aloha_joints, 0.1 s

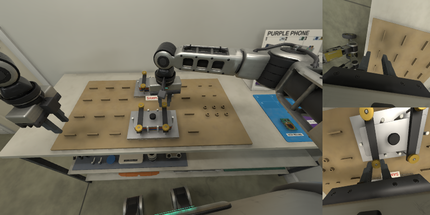R joints 80 27 -88 93 81 -88 -110, 455 -84 91, 0 0 -100, 7 100 0, 23. L joints 92 67 -96 118 88 -86 -47, 383 278 133, 1 0 -100, 99 -14 1, 33. Torso joints 366. Base. Head -10 50. Camera 116 -13 474, 64 -11 -76, -17 -99 0
[1.612, 1.167, -1.682, 2.057, 1.544, -1.497, -0.820, 0.30, 1.397, 0.471, -1.535, 1.628, 1.409, -1.536, -1.919, 0.21, 0.366, 0.000, 0.000, 0.000, -0.169, 0.871]

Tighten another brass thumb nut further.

[1.613, 1.167, -1.681, 2.057, 1.544, -1.498, -0.820, 0.30, 1.369, 0.469, -1.502, 1.626, 1.387, -1.560, -1.435, 0.14, 0.366, 0.000, 0.000, 0.000, -0.169, 0.871]
